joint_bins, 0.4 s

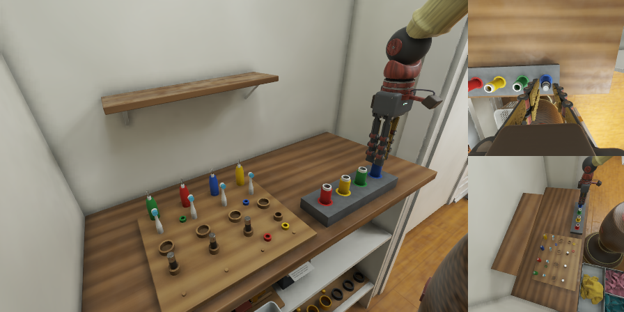R joints 23 -8 32 115 1 41 -13, 399 -153 105, -1 1 -100, -18 -98 -1, 31. Torso joints 181. Base. Camera 220 510 432, 70 -54 -47, -64 -76 -7

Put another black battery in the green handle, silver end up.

128 125 125 128 128 134 128 59 128 128 128 128
